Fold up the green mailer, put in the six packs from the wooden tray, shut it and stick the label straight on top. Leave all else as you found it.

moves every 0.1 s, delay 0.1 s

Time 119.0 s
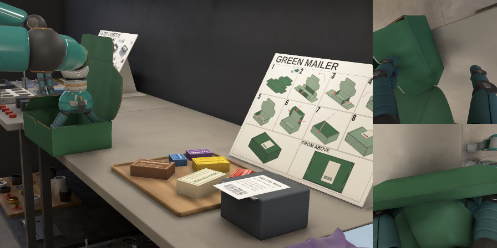C514 R430592585500600500410500456073t500456645i512546646m488546646e430524511 L400571641526592471487533593126t500575646i512427647m488426647e314496651

L502502498500498502500t500492502i500506502m500507502
L502503497500496502500t500486504i500511503m500514504
L502504497500496503500t500479505i500518504m500520506
L502504497499496503500t500483503i500514503m500517504
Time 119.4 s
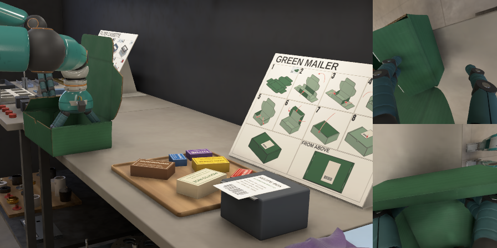C514 R430592585500600500410500456073t500456645i512546646m488546646e430524511 L400571639526592471483534592115t500564649i512434649m488430648e315495651

L502504497499495503500t500485501i500513502m500516503
L502504497500495504500t500494499i500505500m500509501
L502504497500496504500t500492498i500508499m500511500
L503504497500496503500t500497498i500505499m500507499
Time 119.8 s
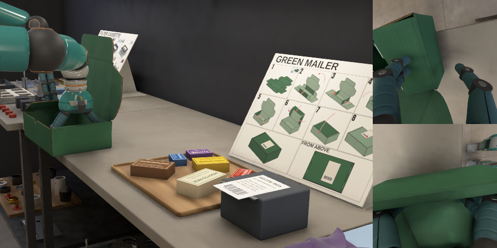C514 R430592585500600500410500456073t500456645i512546646m488546646e430524511 L400572638523593471475534591084t500547650i512448651m488445651e316495650

L502504497500495503500t500490497i500510498m500512498
L502505496500495503500t500493497i500508498m500510498
L503505496500496503500t500515497i500491497m500492497
L503506497500496504500t500516498i500489497m500490497
